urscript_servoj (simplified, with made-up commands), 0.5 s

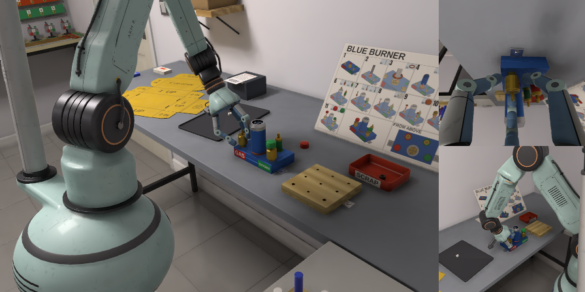R joints -13 25 120 -47 49 89, 380 -43 919, -4 -55 -83, 80 -51 30, 40, tips 0 -27 147, 25 14 147, -24 14 146. Torso joints 276. Base. Camera -367 -664 1404, 64 61 -46, 65 -75 -9
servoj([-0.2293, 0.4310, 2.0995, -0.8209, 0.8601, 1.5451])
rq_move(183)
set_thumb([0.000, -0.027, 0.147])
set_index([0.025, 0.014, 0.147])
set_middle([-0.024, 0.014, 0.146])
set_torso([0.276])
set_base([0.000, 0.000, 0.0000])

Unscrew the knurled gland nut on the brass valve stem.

servoj([-0.2242, 0.4310, 2.0977, -0.8156, 0.8600, 1.2263])
rq_move(217)
set_thumb([0.000, -0.017, 0.147])
set_index([0.015, 0.009, 0.147])
set_middle([-0.017, 0.010, 0.146])
set_base([0.000, 0.000, 0.0001])
